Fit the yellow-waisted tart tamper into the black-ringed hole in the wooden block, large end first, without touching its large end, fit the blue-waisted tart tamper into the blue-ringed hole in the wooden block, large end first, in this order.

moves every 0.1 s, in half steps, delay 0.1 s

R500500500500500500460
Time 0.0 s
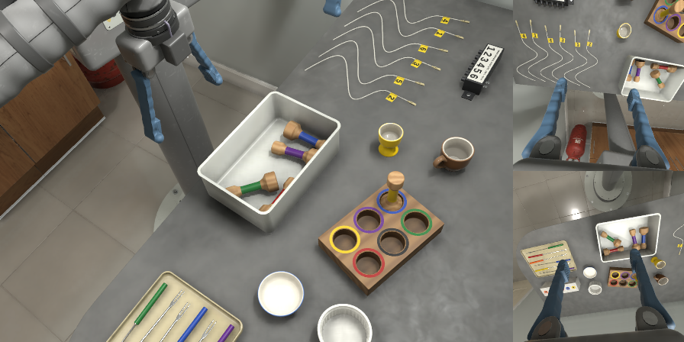C555 R453636373500600500563500577124e383590330 L527640438500600500436500423124e548596516

R510506498504508499460
R527516493510522500460
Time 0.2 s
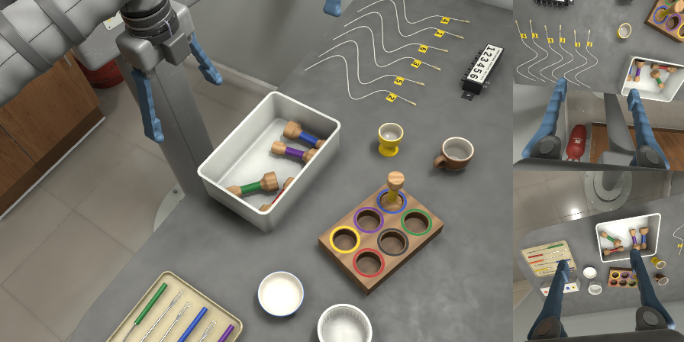C555 R453637373500600500564500577119e383590330 L527640438500600500436500423124e548596516

R549530488518538498460
R564538483526550497460
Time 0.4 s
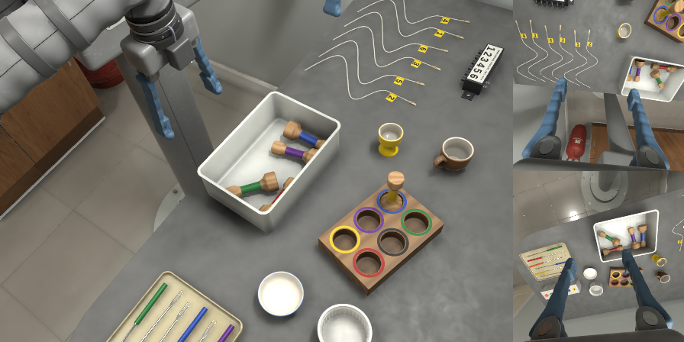C555 R455638372500600503569497573085e384591330 L527640438500600500436500423124e548596516

R574544481530560496461
R580548480532564496500
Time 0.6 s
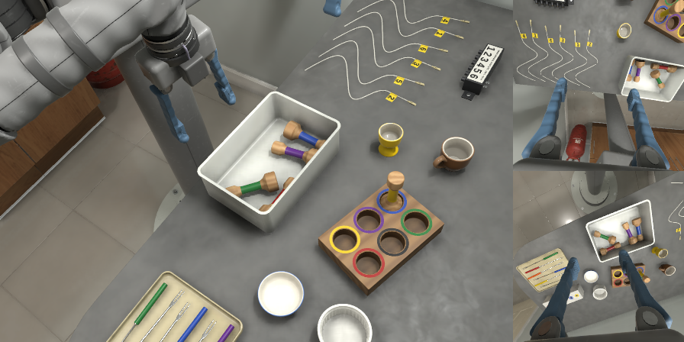C555 R461641371502599511579492561075e386596329 L527640438500600500437500423124e548596516

R585550479532566496500
R587552476532568496500
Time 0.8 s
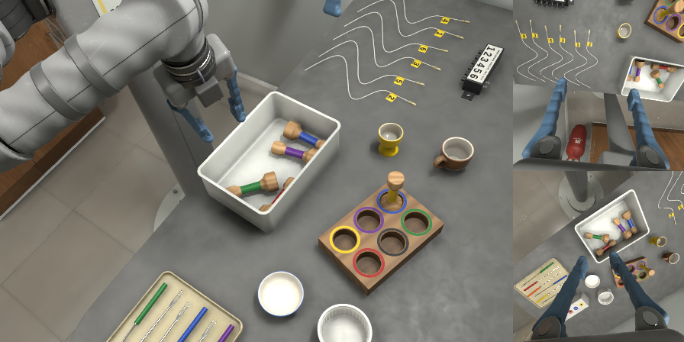C555 R470647368507597522591485539045e389606329 L527640438500600500436500423124e548596516

R587550476531568494500e517592505
R587550476531570494500
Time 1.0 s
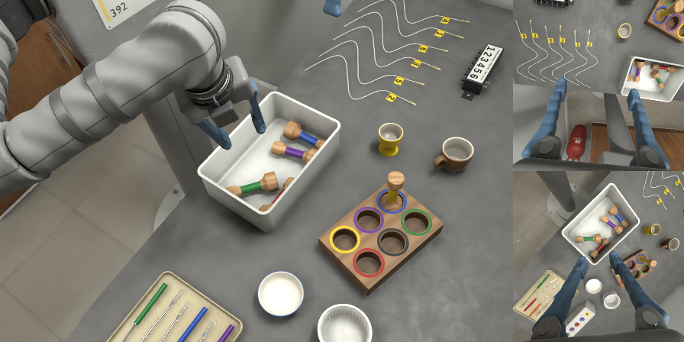C555 R475650367511595528596482523045e390609329 L527640438500600500436500423124e548596516

R587550476531570494500
R587550476534568495500
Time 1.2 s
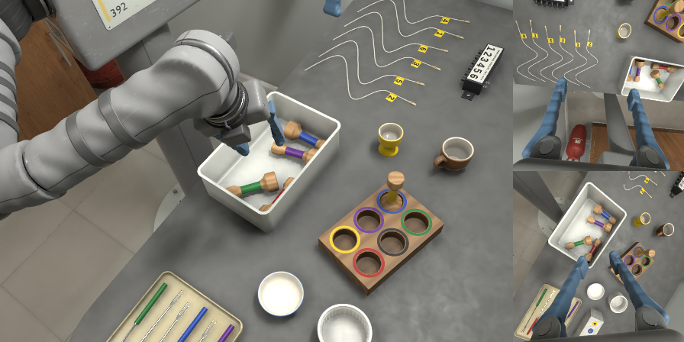C555 R485655364521592535598480496045e392620330 L527640438500600500436500423124e548596516

R587550476533568493500
R589550474533568493500
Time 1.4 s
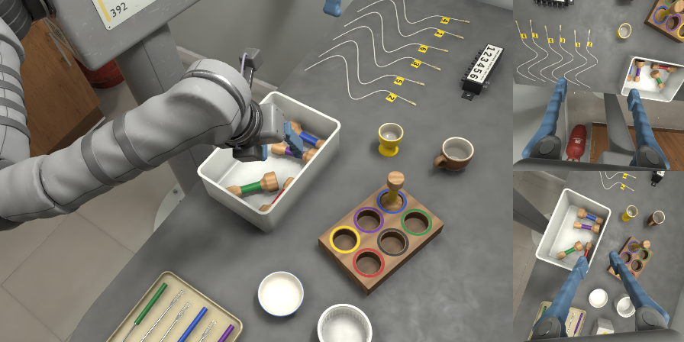C555 R490658363526589538596480480045e393624331 L527640438500600500436500423124e548596516

R589550474531570494500
R588548472532570496500e517586531
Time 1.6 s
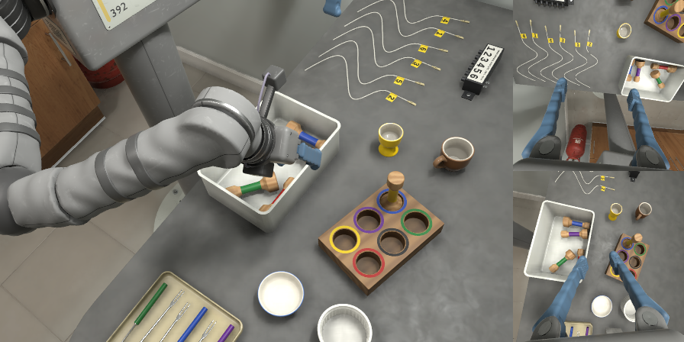C555 R498663361535584540590482459045e394631332 L527640438500600500436500423124e548596516

R589548474532570496500
R588548472531568494500
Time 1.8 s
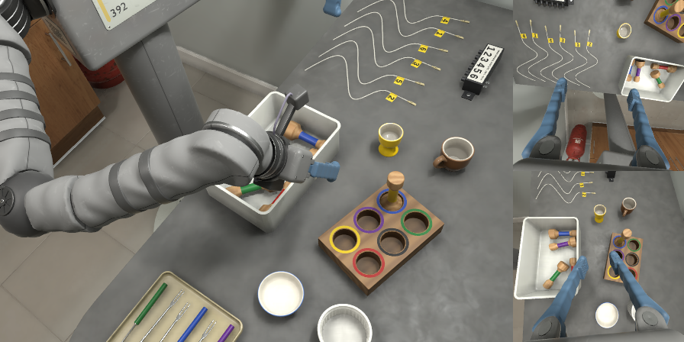C555 R507668358546579540576488436045e397641336 L527640438500600500437500423124e548596516

R585546475529564494500
R577544478525558495500
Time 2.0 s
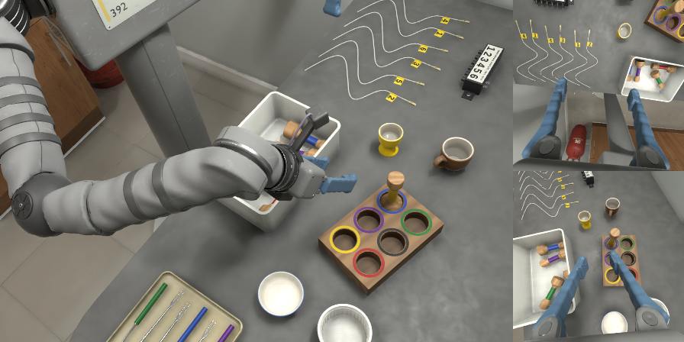C555 R513671356553576538566492425045e398644338 L527640438500600500437500423124e548596516

R563538487520544496500
R549534498511526496500
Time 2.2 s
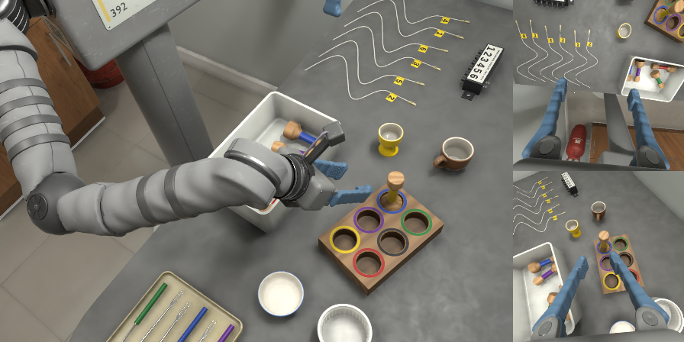C555 R519675355559573535552498415045e400650341 L527640438500600500436500423124e548596516

R531524504
R517514505
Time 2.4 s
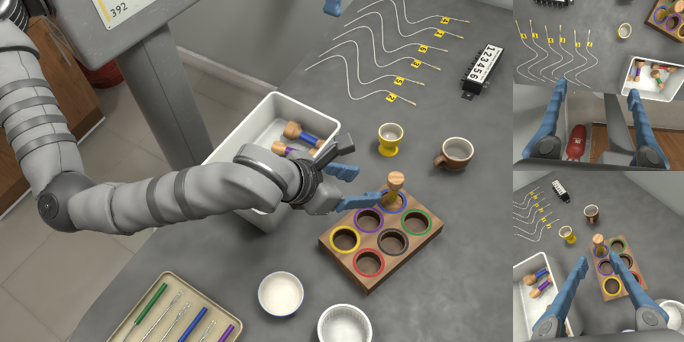C555 R523678354562571533546501411045e402653344 L527640438500600500436500423124e548596516

hold
hold
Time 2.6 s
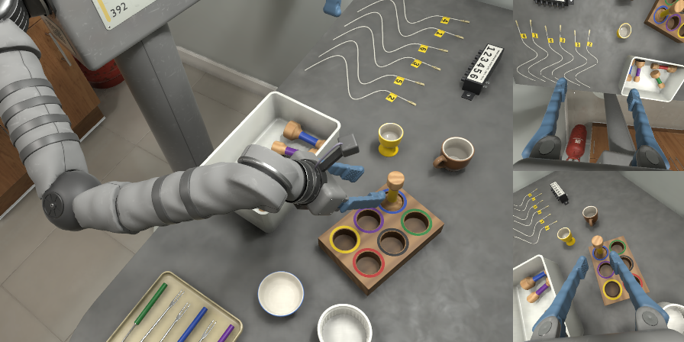C555 R524679355563571533546500411045e403654345 L527640438500600500436500423124e548596516

hold
R502502502
R514516507500502500500
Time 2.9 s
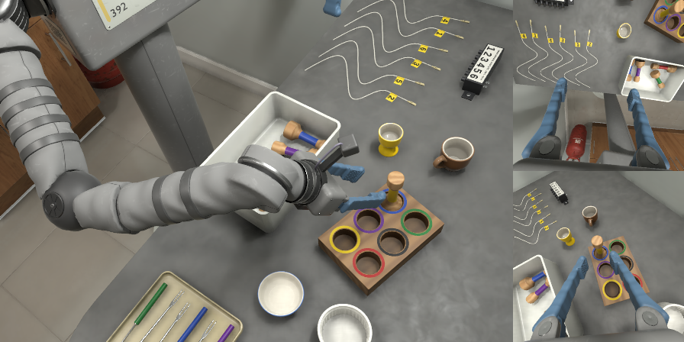C555 R524679355563571532546500411045e403654345 L527640438500600500436500423124e548596516

R527532515
R545550522
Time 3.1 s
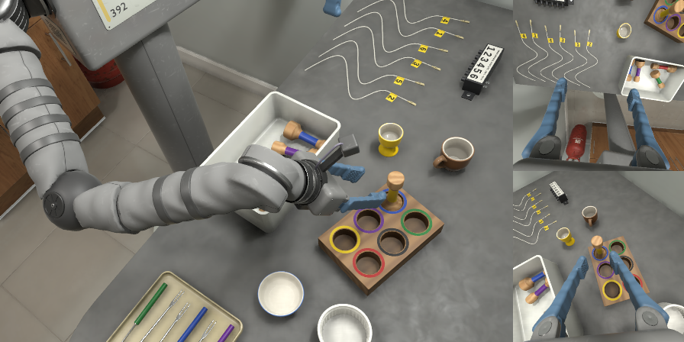C555 R525680355563571532545500411045e403654345 L527640438500600500436500423124e548596516

R554560526
R552558526
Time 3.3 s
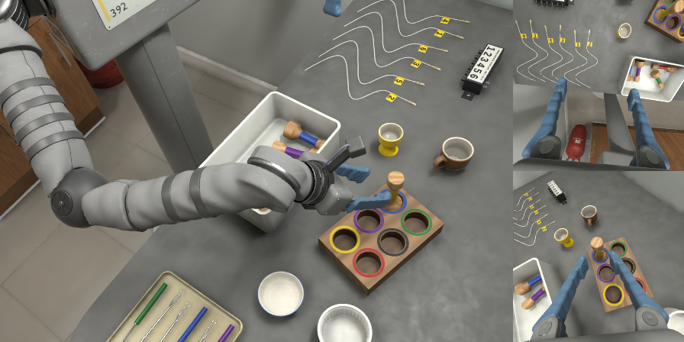C555 R528683357563571532545500411045e406656348 L527640438500600500437500423124e548596516

R546552523
R536542519
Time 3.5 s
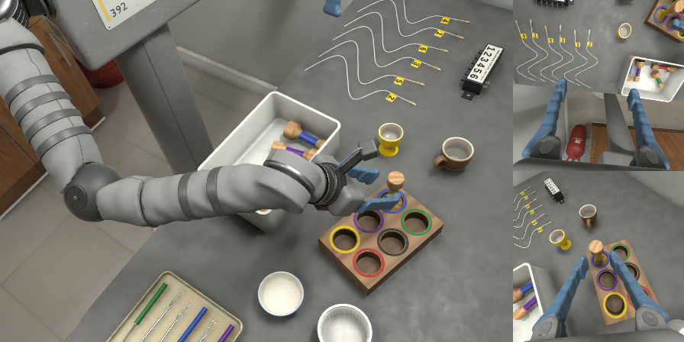C555 R533689359563571532545500411045e410657351 L527640438500600500437500423124e548596516

R529536514
R520522510
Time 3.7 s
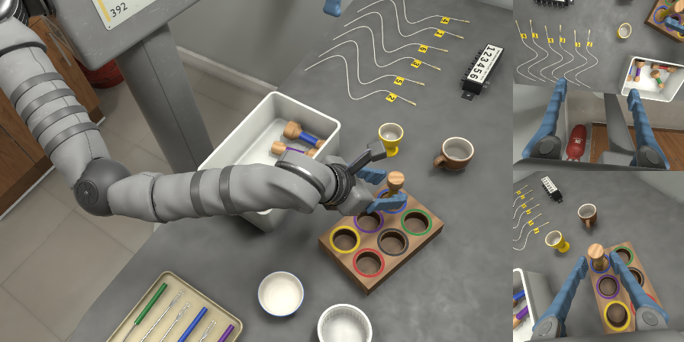C555 R536693361563571532545500411045e413658353 L527640438500600500437500423124e548596516

hold
hold
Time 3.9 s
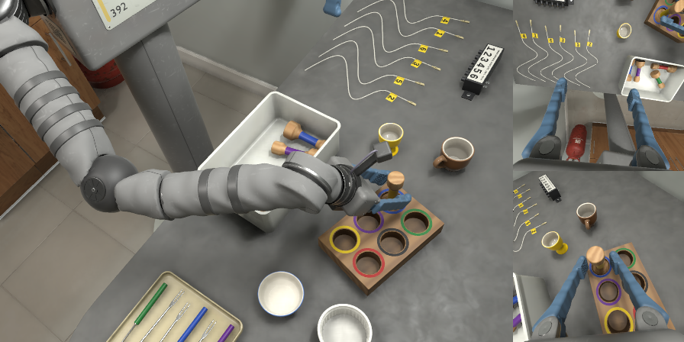C555 R538695362563571532545500411045e415658355 L527640438500600500436500423124e548596516

R500500500498500500460
R500500500498500500460
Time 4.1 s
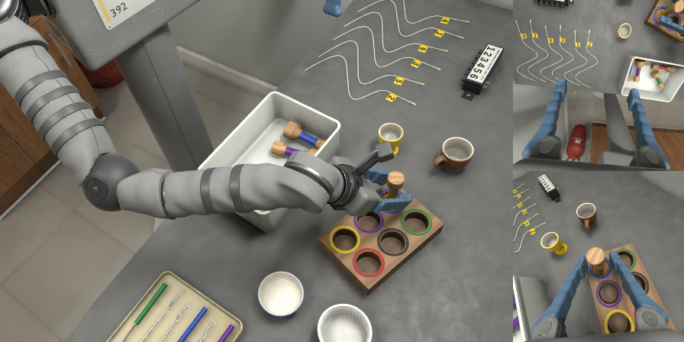C555 R539695362563571532545500411045e416658355 L527640438500600500436500423124e548596516

R500500498500500500460
R500500500500500500460
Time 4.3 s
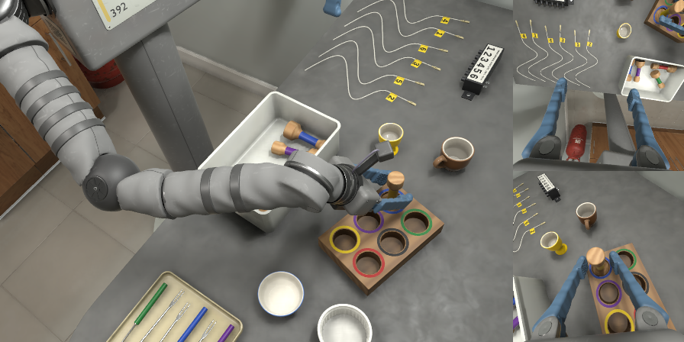C555 R539695362563571532545500411040e416658355 L527640438500600500436500423124e548596516

hold
hold
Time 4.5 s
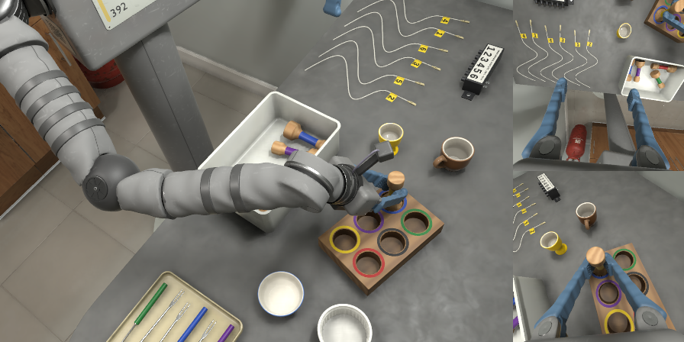C555 R539696362563571532545500411017e416658355 L527640438500600500437500423124e548596516

hold
hold
R500482500e502498500
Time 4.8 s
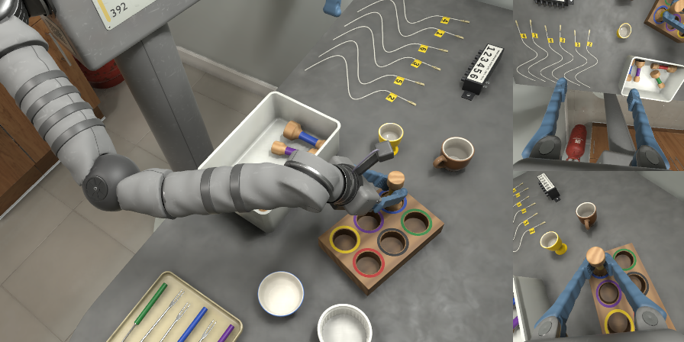C555 R539696362563571532545500411017e416658355 L527640438500600500437500423124e548596516

R500464498e503492495
R500446498
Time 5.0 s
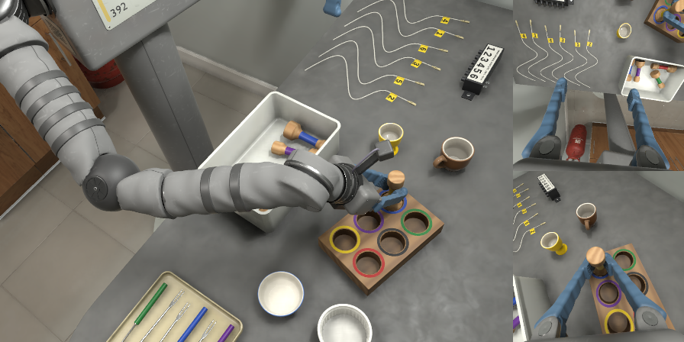C555 R539694362563571532545500411017e416658355 L527640438500600500437500423124e548596516

R498440490
R495448464
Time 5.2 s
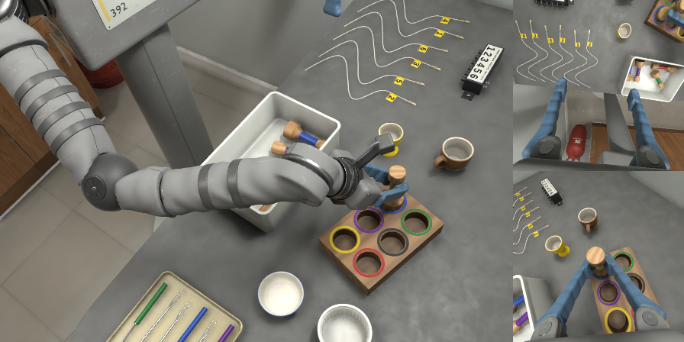C555 R539689362563571532545500411017e416657355 L527640438500600500437500423124e548596516

R491462436
R487480413
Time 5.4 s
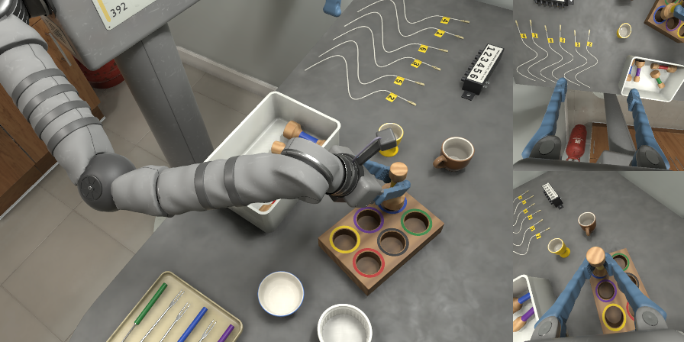C555 R538685359563571531545499411017e416654353 L527640438500600500436500423124e548596516

R485488403502500500500
R487496415
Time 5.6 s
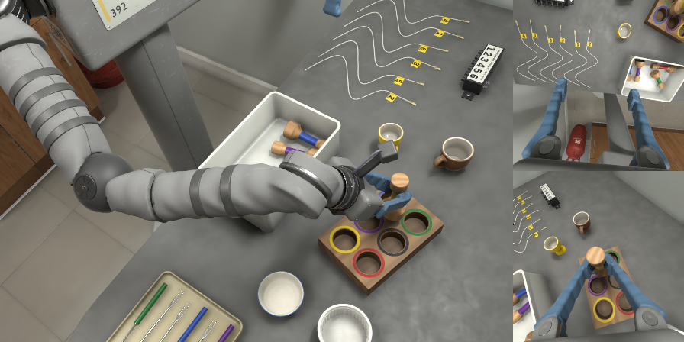C555 R537683351563571532545500411017e416651351 L527640438500600500437500423124e548596516

R491504435
R494516462
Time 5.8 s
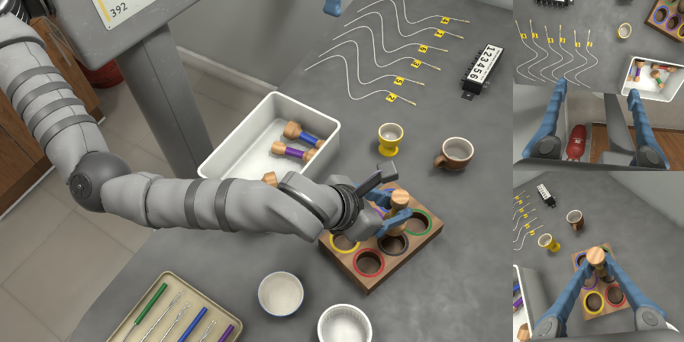C555 R536683343563571533545501411017e417647349 L527640438500600500437500423124e548596516

R498522482
R499520494
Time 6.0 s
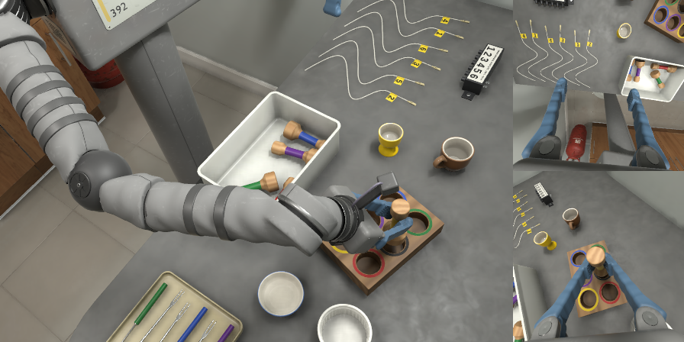C555 R536684341563571532545501411017e417647349 L527640438500600500437500423124e548596516

hold
R500504500
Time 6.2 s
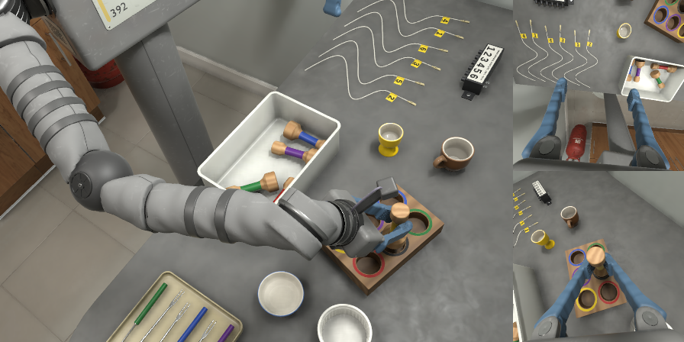C555 R536686340563571532545500411017e417648349 L527640438500600500437500423124e548596516

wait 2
R500504502
R500508502
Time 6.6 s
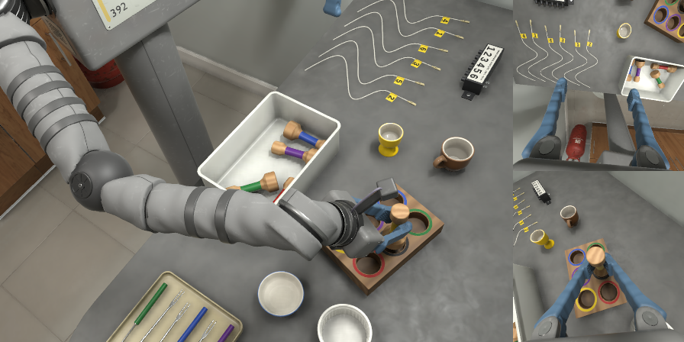C555 R536686340563571532545500411017e417648349 L527640438500600500436500423124e548596516

R500510502502500498500
R500510502
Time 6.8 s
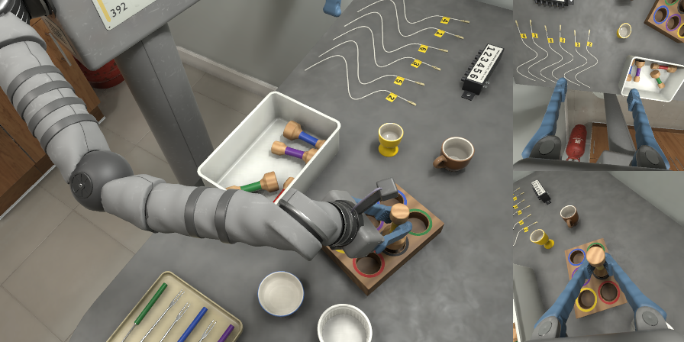C555 R536687341563571532545500411017e417648349 L527640438500600500436500423124e548596516

R500512500
R500514500
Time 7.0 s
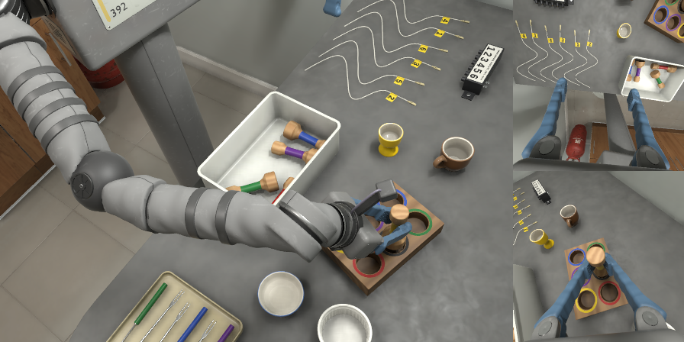C555 R536688341564570533545500411017e417649350 L527640438500600500436500423124e548596516

R500518500
R500520500
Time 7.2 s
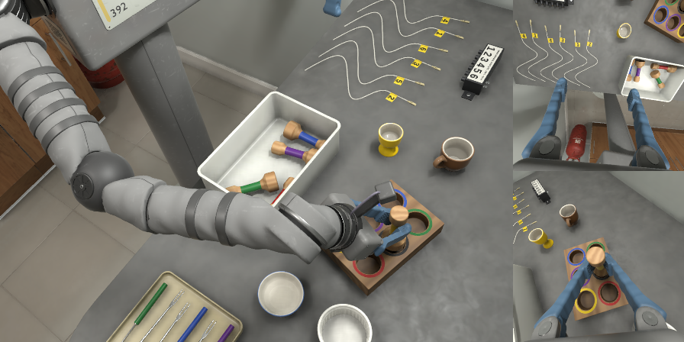C555 R536689341564570533545500411017e417649350 L527640438500600500436500423124e548596516

R500524500
R500526500
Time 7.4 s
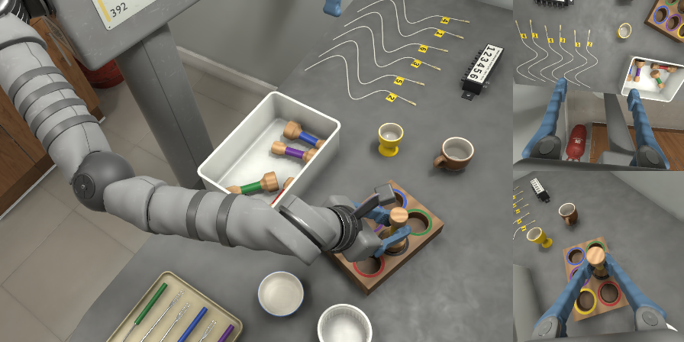C555 R536691341564570533545500411017e417650351 L527640438500600500437500423124e548596516

R500526500
R500522500
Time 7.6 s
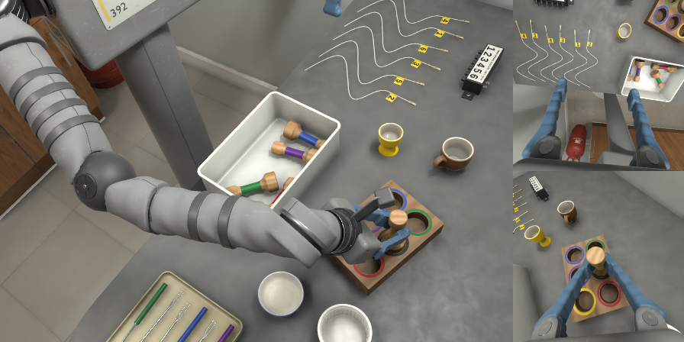C555 R536693341564570533545501411017e417650351 L527640438500600500437500423124e548596516

R500516500
hold
